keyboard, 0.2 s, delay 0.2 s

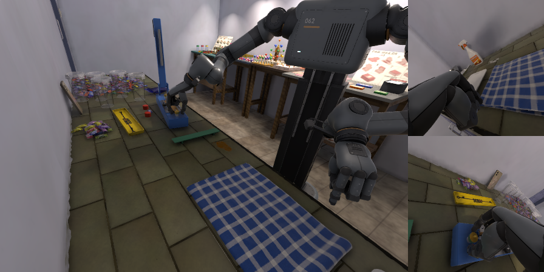R -106 321 771, 1 100 -1, -98 1 19, 16, tips 16 24 124, 25 69 125, 6 44 75, -13 40 66. L 318 323 293, -10 94 -32, 31 34 89, 0, tips 24 -44 81, 24 -47 124, 6 -44 75, -13 -41 67. Base. Camera 395, 2 50 87, 100 -4 0

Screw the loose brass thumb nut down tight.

R> s1 q10
